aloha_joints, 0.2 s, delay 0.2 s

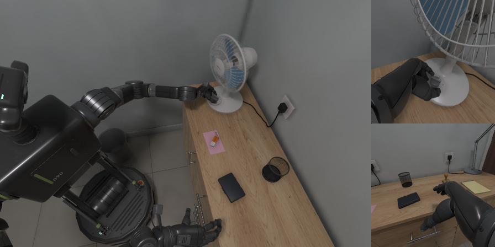R joints 84 18 -88 89 -148 30 -82, 577 147 100, 6 73 -68, 95 18 26, 96, tips 15 -12 123, 21 106 124, 4 106 125, -13 107 122, -28 104 102. L joints -24 48 45 110 9 -78 121, 323 712 50, 64 33 -69, 45 -89 0, 26, tips 14 -19 124, 15 -75 125, 6 -44 74, -10 -40 66, -21 -39 59. Torso joints 211. Camera 585 24 845, -31 47 -83, 83 56 0
[-0.418, 0.845, 0.783, 1.927, 0.156, -1.355, 2.103, 0.27, 0.014, -0.019, 0.124, 0.015, -0.075, 0.125, 0.006, -0.044, 0.074, -0.010, -0.040, 0.066, -0.021, -0.039, 0.059, 1.464, 0.311, -1.537, 1.552, -2.587, 0.527, -1.424, 1.00, 0.015, -0.012, 0.123, 0.021, 0.106, 0.124, 0.004, 0.106, 0.125, -0.013, 0.107, 0.122, -0.028, 0.104, 0.102, 0.211]

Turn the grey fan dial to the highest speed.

[-0.415, 0.845, 0.782, 1.927, 0.158, -1.359, 2.105, 0.15, 0.015, -0.029, 0.125, 0.015, -0.064, 0.125, 0.006, -0.044, 0.074, -0.010, -0.040, 0.066, -0.021, -0.039, 0.060, 1.464, 0.311, -1.537, 1.552, -2.587, 0.527, -1.424, 1.00, 0.015, -0.012, 0.123, 0.021, 0.106, 0.124, 0.004, 0.106, 0.125, -0.013, 0.107, 0.122, -0.028, 0.104, 0.102, 0.211]
